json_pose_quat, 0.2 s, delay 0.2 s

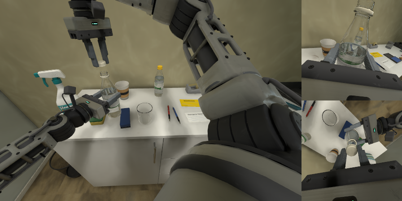R 481 -219 330, 0 0 -100, -15 99 0, 30. L 484 -229 193, 26 -96 0, -96 -26 0, 62. Camera 99 -64 445, 54 -58 -61, -73 -68 0
{"right": {"position": [0.481, -0.219, 0.330], "rotation": [0.001, 0.075, -0.997, 0.002], "gripper": 0.030}, "left": {"position": [0.484, -0.229, 0.193], "rotation": [0.428, 0.561, -0.431, 0.563], "gripper": 0.062}}

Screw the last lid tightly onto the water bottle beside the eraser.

{"right": {"position": [0.481, -0.219, 0.307], "gripper": 0.000}, "left": {"position": [0.483, -0.229, 0.194], "gripper": 0.053}}
